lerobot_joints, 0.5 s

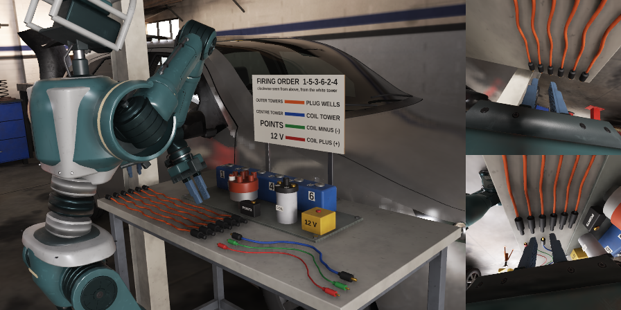R joints 129 -15 -136 118 109 -53 4, 324 -63 923, 19 -39 -90, 97 22 11, 26. L joints 96 72 -124 133 40 -93 -33, 360 392 918, 30 55 -78, -95 27 -17, 23. Torso joints 422. Base. Camera -446 -1093 1330, 64 74 -22, 74 -67 -5
{"right_j1.pos": 128.6, "right_j2.pos": -15.1, "right_j3.pos": -136.4, "right_j4.pos": 117.6, "right_j5.pos": 108.6, "right_j6.pos": -53.1, "right_j7.pos": 4.3, "right_grip.pos": 23, "left_j1.pos": 96.0, "left_j2.pos": 72.0, "left_j3.pos": -124.4, "left_j4.pos": 133.5, "left_j5.pos": 40.4, "left_j6.pos": -93.0, "left_j7.pos": -32.5, "left_grip.pos": 21, "t1.pos": 422.2, "forward.pos": 0.0, "left.pos": 0.0, "turn_left.pos": 0.0}

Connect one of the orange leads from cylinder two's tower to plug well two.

{"right_j1.pos": 108.1, "right_j2.pos": -18.1, "right_j3.pos": -134.8, "right_j4.pos": 107.1, "right_j5.pos": 113.4, "right_j6.pos": -80.3, "right_j7.pos": 14.7, "right_grip.pos": 23, "left_j1.pos": 88.7, "left_j2.pos": 73.0, "left_j3.pos": -130.2, "left_j4.pos": 131.8, "left_j5.pos": 42.7, "left_j6.pos": -103.9, "left_j7.pos": -21.0, "left_grip.pos": 21, "t1.pos": 421.5, "forward.pos": -0.2, "left.pos": -0.1, "turn_left.pos": 0.0}
